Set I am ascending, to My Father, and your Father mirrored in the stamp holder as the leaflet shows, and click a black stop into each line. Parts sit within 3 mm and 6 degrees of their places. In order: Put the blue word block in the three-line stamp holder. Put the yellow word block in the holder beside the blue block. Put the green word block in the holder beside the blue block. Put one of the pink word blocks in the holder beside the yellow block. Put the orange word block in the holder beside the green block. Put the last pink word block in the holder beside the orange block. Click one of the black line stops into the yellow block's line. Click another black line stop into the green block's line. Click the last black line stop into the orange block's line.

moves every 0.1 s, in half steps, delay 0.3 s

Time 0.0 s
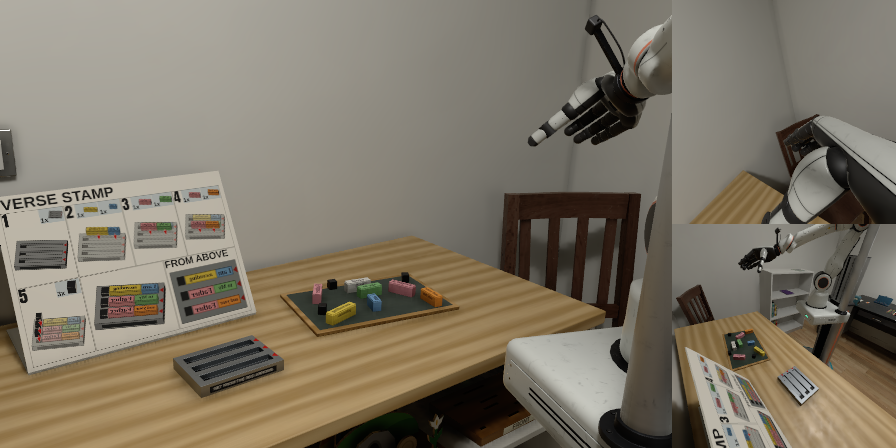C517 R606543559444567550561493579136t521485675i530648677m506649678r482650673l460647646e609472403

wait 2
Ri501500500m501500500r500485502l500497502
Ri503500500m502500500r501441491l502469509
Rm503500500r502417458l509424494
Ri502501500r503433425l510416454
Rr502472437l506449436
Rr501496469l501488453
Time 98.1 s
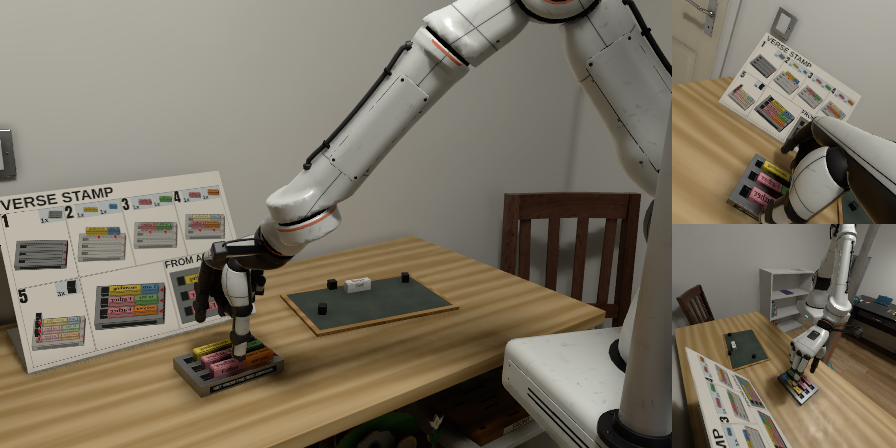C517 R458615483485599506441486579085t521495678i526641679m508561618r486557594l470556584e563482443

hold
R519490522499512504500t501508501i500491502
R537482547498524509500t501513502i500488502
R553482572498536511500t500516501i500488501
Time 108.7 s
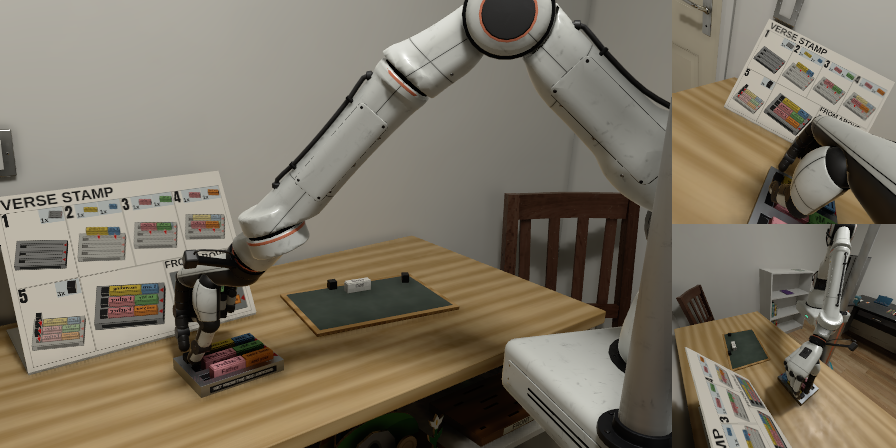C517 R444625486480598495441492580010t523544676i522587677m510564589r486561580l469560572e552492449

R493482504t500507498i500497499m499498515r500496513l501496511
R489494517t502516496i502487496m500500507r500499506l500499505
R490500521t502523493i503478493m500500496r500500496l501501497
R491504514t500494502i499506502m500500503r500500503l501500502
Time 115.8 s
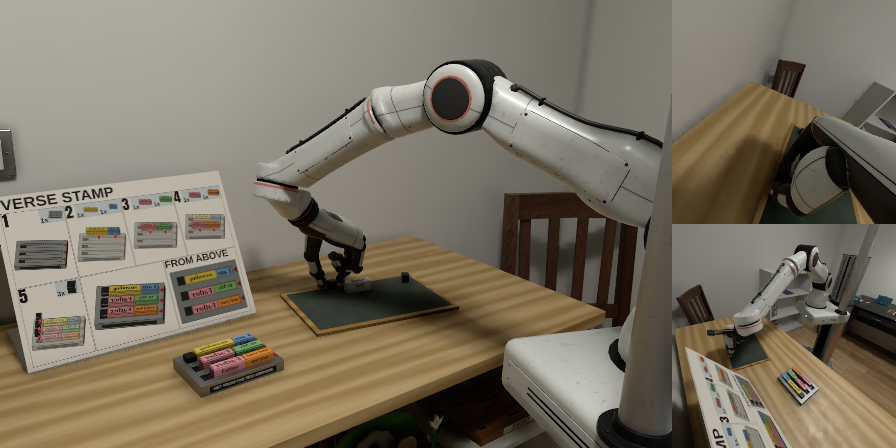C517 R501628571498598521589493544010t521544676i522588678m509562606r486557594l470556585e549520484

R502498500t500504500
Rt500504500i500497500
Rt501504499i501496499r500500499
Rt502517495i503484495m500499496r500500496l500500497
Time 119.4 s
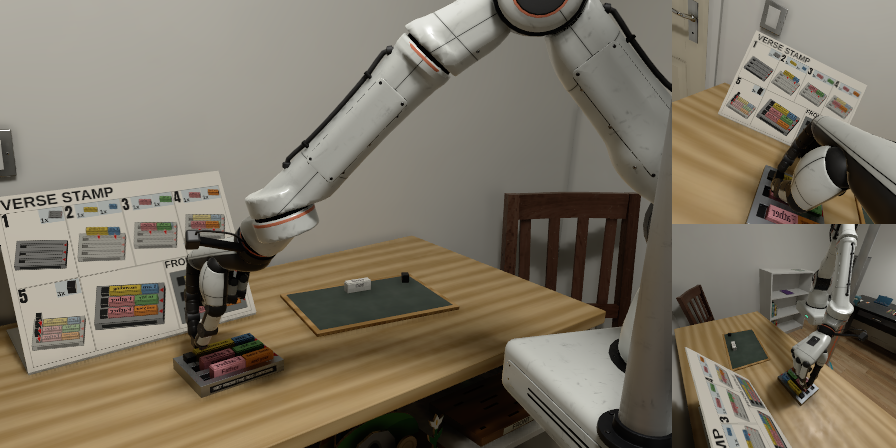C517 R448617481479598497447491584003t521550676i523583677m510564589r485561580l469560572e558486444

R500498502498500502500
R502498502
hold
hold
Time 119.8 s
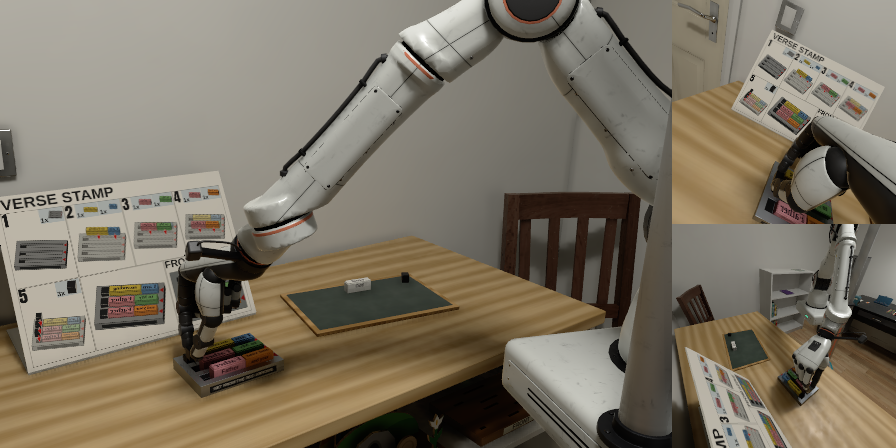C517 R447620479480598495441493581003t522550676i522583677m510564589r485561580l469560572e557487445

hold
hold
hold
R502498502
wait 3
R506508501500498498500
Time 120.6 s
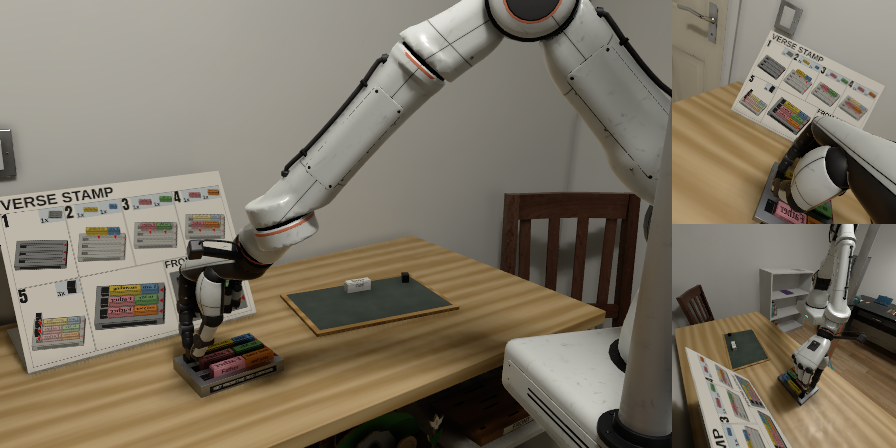C517 R447620479479598494441493581003t522550676i522583677m510564589r485561580l469560572e557487445

R511516502
R511516502
R509510502
R504504501
hold
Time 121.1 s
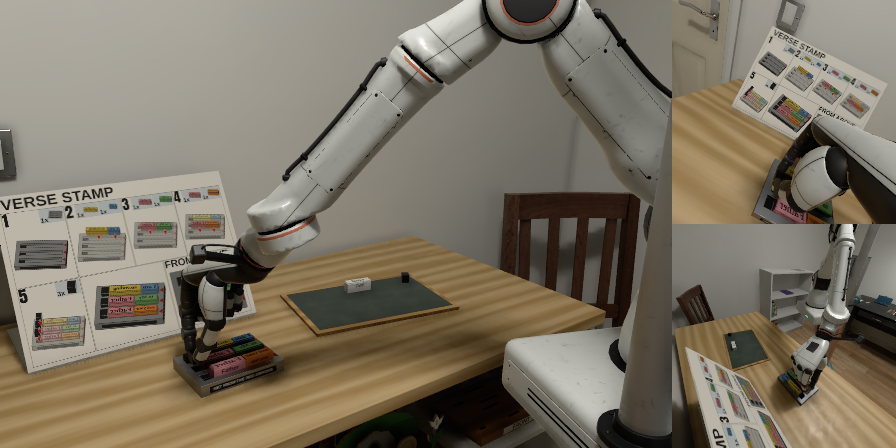C517 R448622479481598494440493580003t522550676i522583677m510564589r485561580l469560572e556488446

R502498500
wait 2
R504502501
R504506501
R504506501
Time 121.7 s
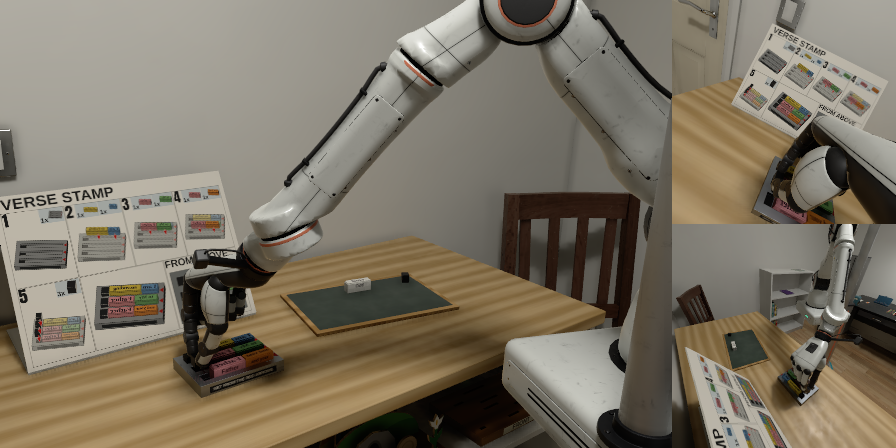C517 R449623479480598494441493580003t522550676i522583677m510564589r485561580l469560572e556488446

R504504501
R504504499
R502504500
hold
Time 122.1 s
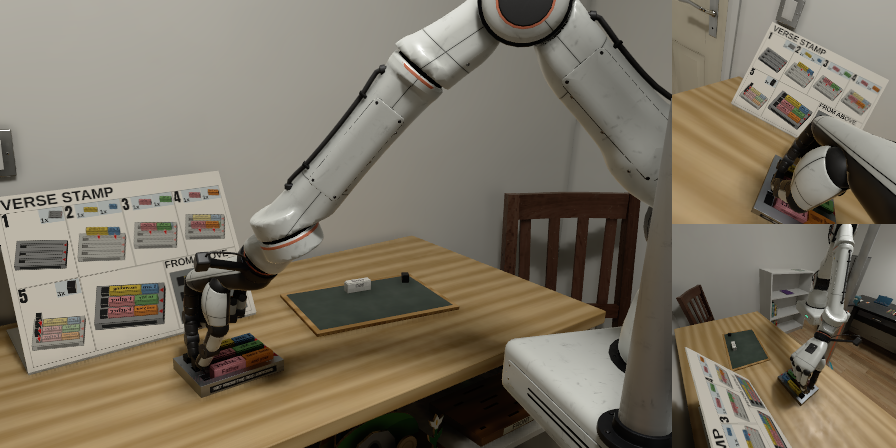C517 R449624479480598494441493580003t522550676i522583677m510564589r485561580l469560572e556489446

hold
R504500499
Rt500518494
Rt500514496i502487496
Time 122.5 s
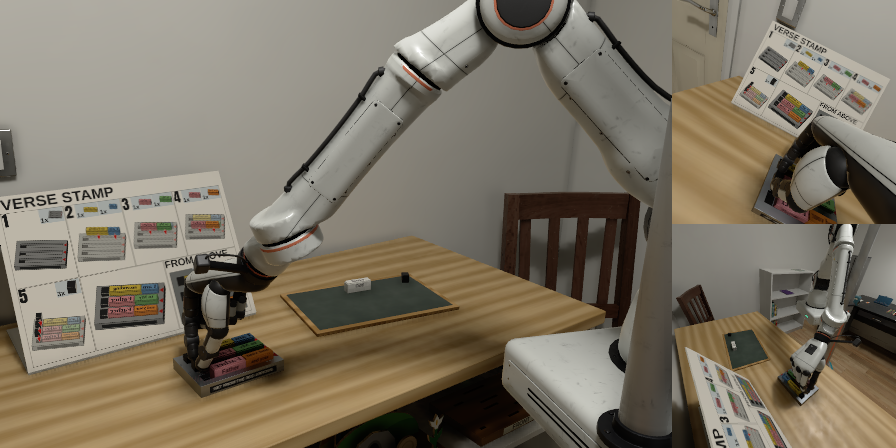C517 R449625479480598494441493580002t523550676i522584677m510564589r485561580l469560572e555489446

Rt500505499i501495499
Rt500499500i500501500
Rt500498500
Rt499498500i499502500
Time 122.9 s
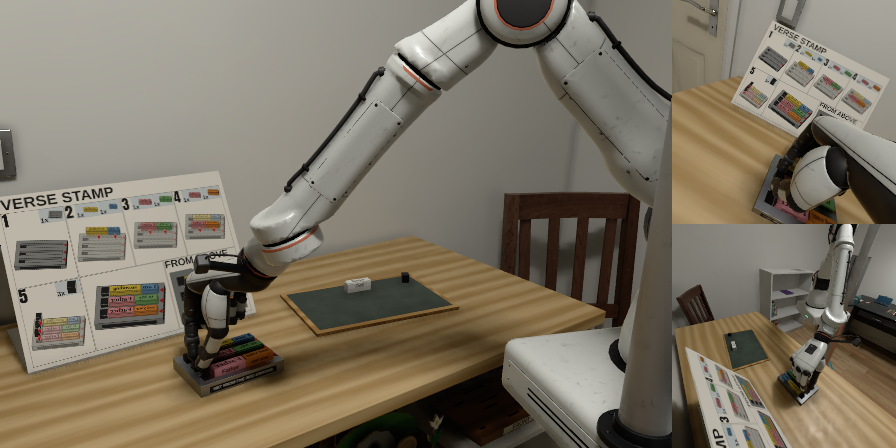C517 R449625479480598494441493580003t523550676i522584678m510564589r485561580l469560572e555489446

Rt499497500i499502500
Ri500503500
Ri500503500
hold
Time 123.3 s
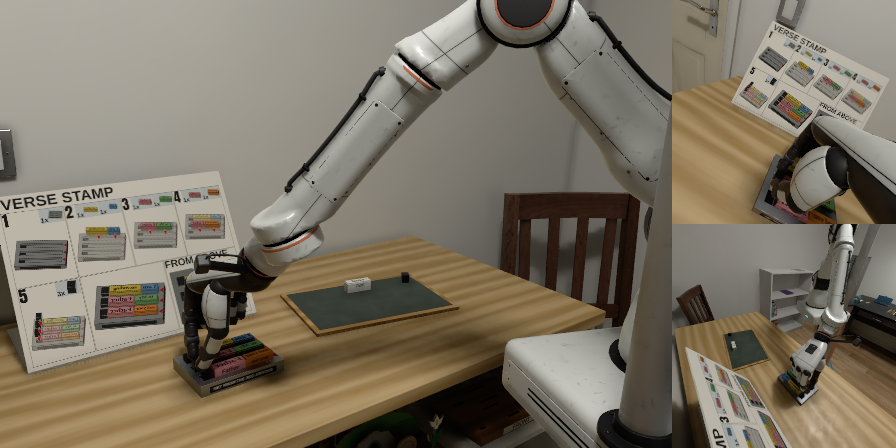C517 R449625479480598494441493580005t524548676i522585677m510564589r485561580l469560572e555489446

Rt498498500i499504501
Rr501500500l499500500
R500496500
R498492500502500500500t498498500i499504501
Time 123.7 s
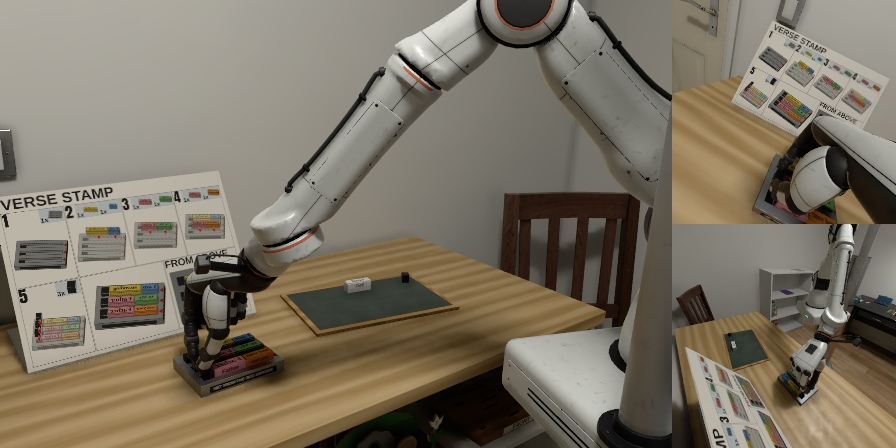C517 R449625479480598494441493580007t524547676i523586677m510564589r485561580l469560572e555489446

R497482495516500497500i499504501
R494474491525500494500t497500500i499502501m499497517r499496514l503496513
R491476498519500494500t498502500i500498500m499497516l503496512
R490488512t500510498i502489497m499500509r500498507l502498506
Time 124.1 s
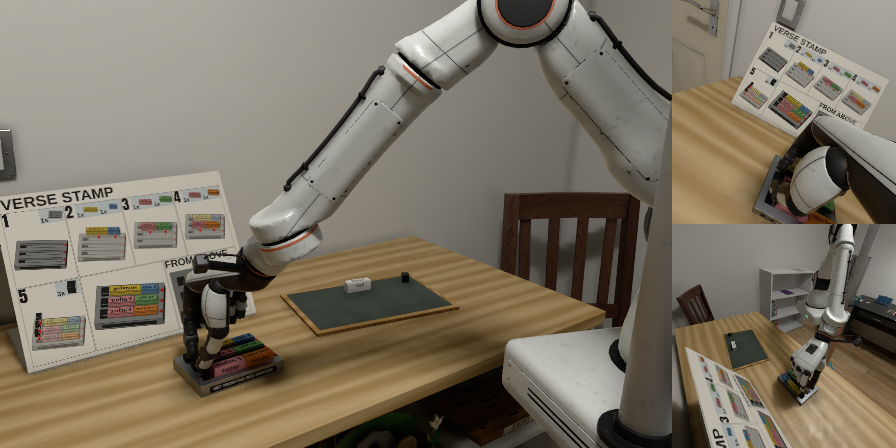C517 R449624479481598496441492580009t523545676i522587677m510564589r486561580l467560572e555489446

R490498519t500500501i500498500m500501503r500500503l500500502
R490502519t500503499i500496499m500500501r500500501l500500501
R494508511t500495501i499504501m500500502r500500502l500500502
R499510504500500502500t500497501
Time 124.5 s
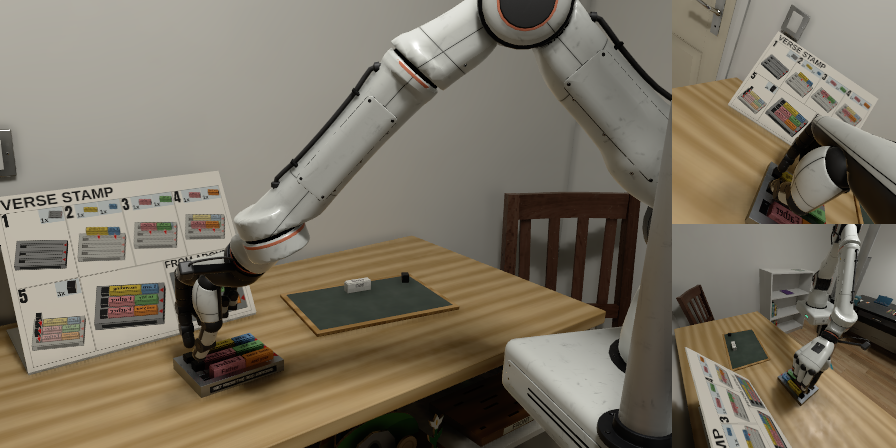C517 R447621481485599507440485579000t522551675i523583676m509562603r486557592l470556583e554489443

hold
R502500500i500501501
hold
Rt500498500
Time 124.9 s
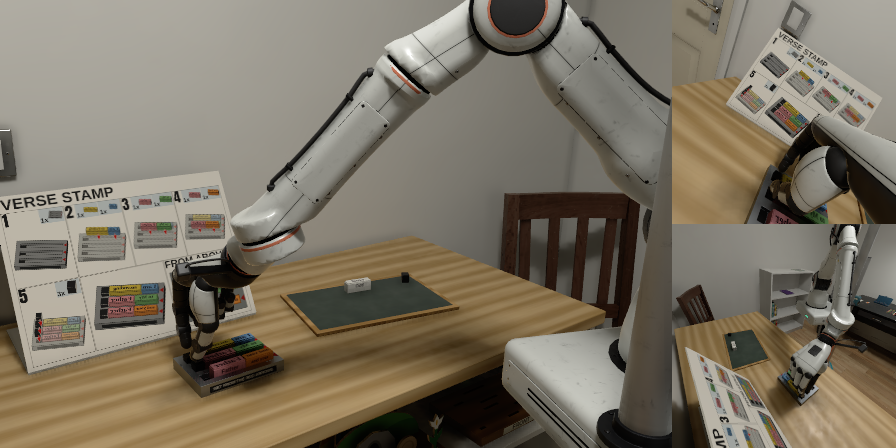C517 R445622483484599506440485579005t521548676i522586677m509562605r486557594l470556585e553491444

R504502499
R504508499t500497501
R506514499t500497501
R506518501
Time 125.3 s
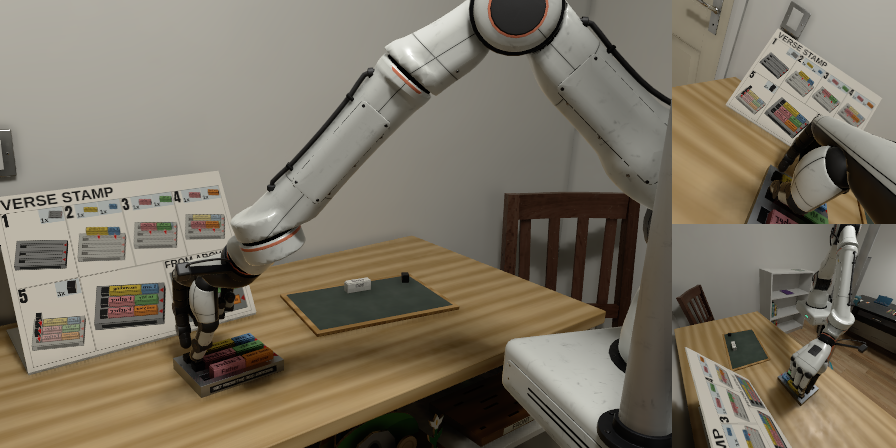C517 R445622483484599506440485579006t521547676i522587678m509562605r486557594l470556585e553491445

R508522500t500495501
R506522501
Rt499493502
R502510502t499492503
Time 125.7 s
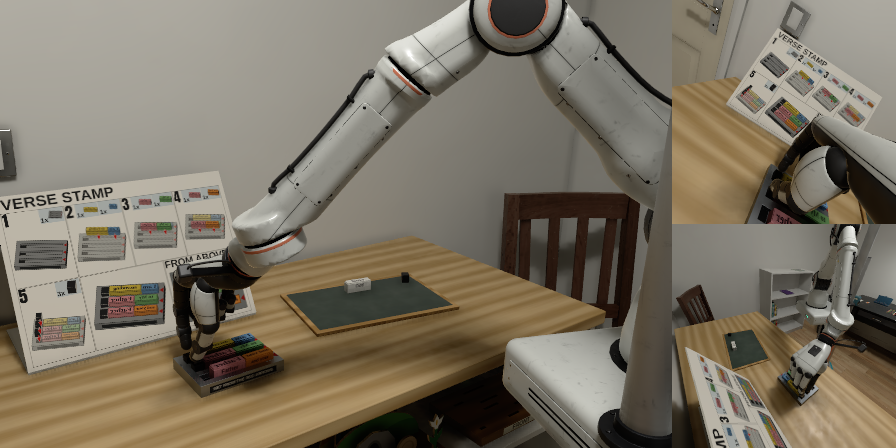C517 R445623483484598506440485579004t522549676i522587678m509562605r486557594l470556585e552491445

R500500502t499491503
R500500500t498491503
R502502500t499492502
hold
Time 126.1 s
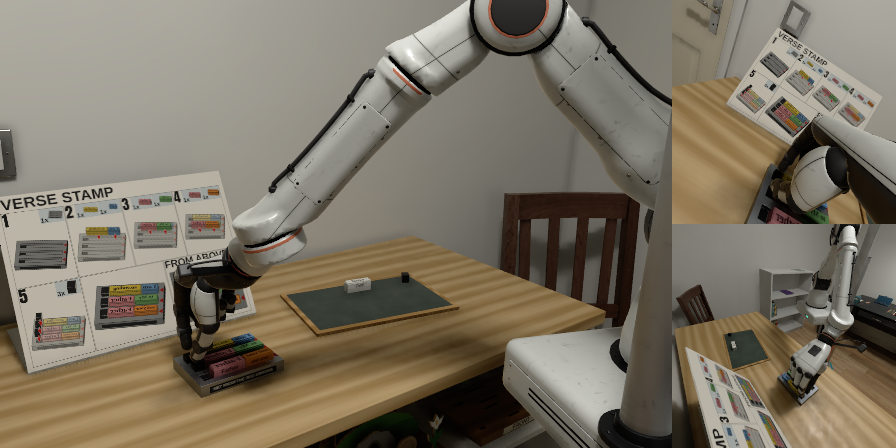C517 R446623483484599506440486579004t522549676i522587678m509562605r486557594l470556585e552491445

Rt499493501
hold
Rt499493500
R503502497
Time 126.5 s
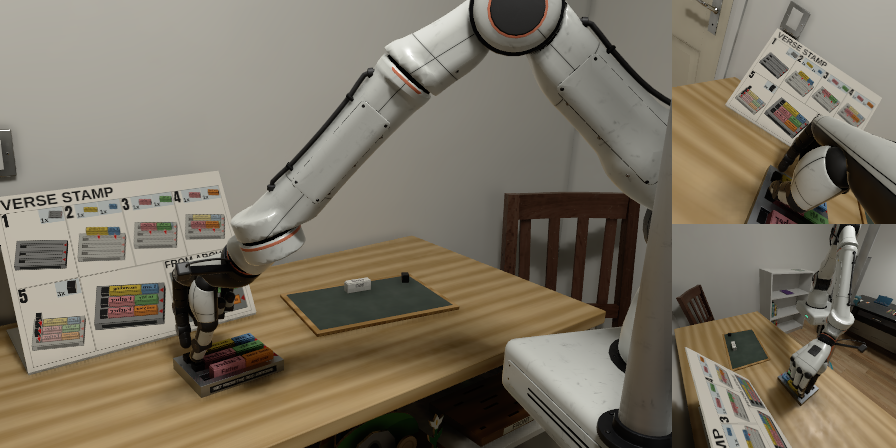C517 R445622483484599506440485579007t521546677i522587678m509562605r486557594l470556585e553491445

R503498497
R502490498
R500480498t500498501
R503468503t501503500
R523452528500502500500t501506499
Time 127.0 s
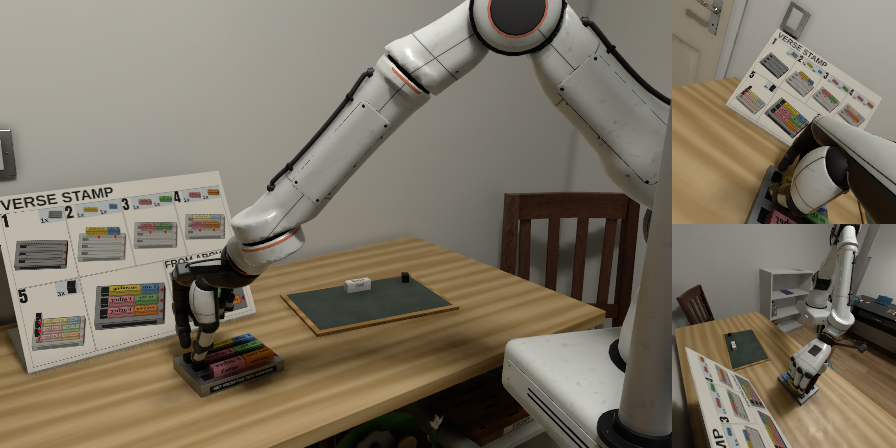C517 R445622483484599506440485579011t521542677i522587678m509562605r486557594l470556585e553491444

R545436556500504500500
R560428577498504500500
R568426587498504500500
R574430592500506500500t500501500
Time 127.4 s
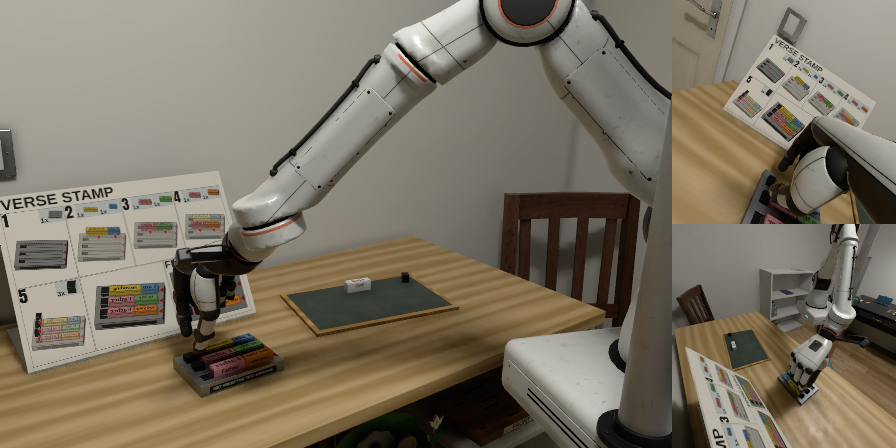C517 R447616485484599507441485579010t521543677i522587678m509562605r486557594l470556585e557488445

R576438594502506500500
R580448593502506498500
R584454592500506498500
R590462593500506498500
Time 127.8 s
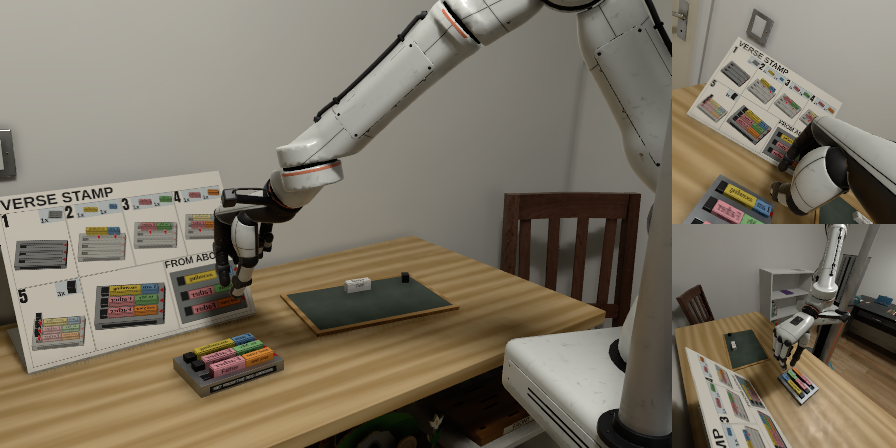C517 R463599506483598507444485581007t521546677i522587678m509562605r486557594l470556585e575476450

R593472594500506498500
R596482593500506500500
R598490591500508502500
R601500588500508502500
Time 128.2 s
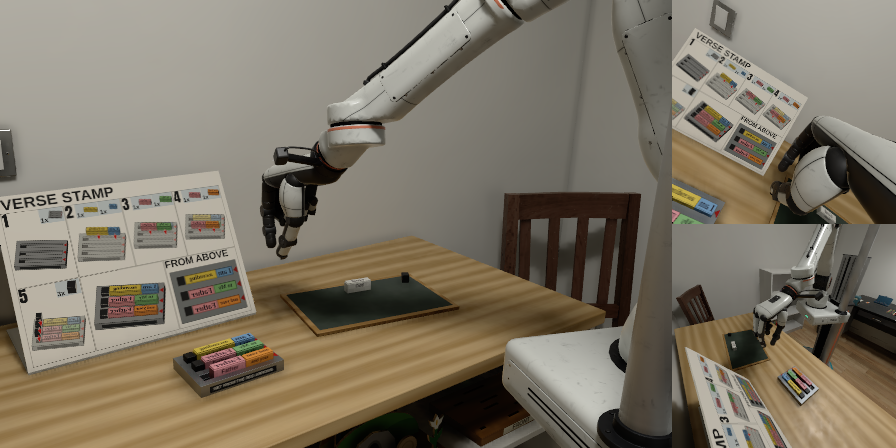C517 R479590524484598507447485583007t521546677i522587678m509562605r486557594l470556585e585472451

R601508588499510504500
R603518586497512507500
R602526582495512507500
R604538573493514508500
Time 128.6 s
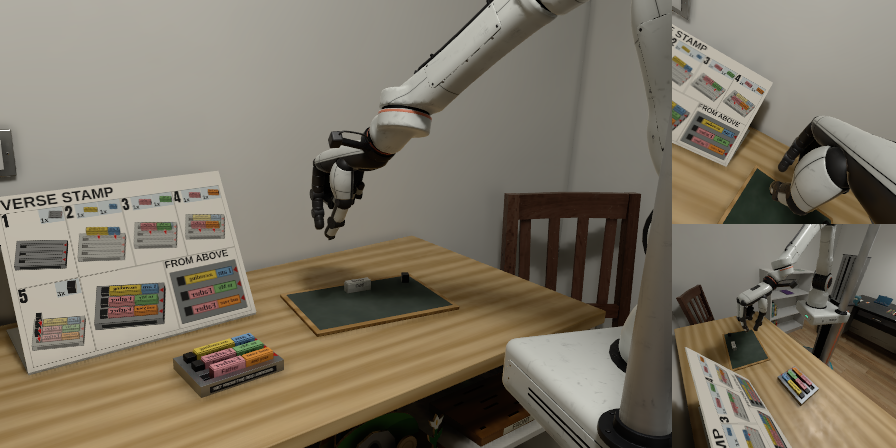C517 R500588543483598507451485586007t521546677i522587678m509562605r486557594l470556585e593471454

R601544570490516508500
R596550565490516510500
R593556561492518510500
R583558553493518508500
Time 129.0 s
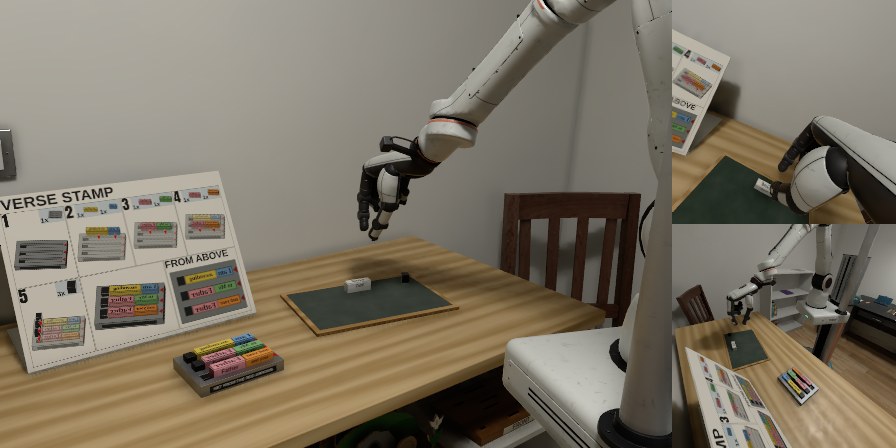C517 R525597562477597504461487591007t521546677i522587678m509562605r486557594l470556585e598473465

R568552546495518503500
R553546537496516501500
R541536526498512500500
R528524516500508500500
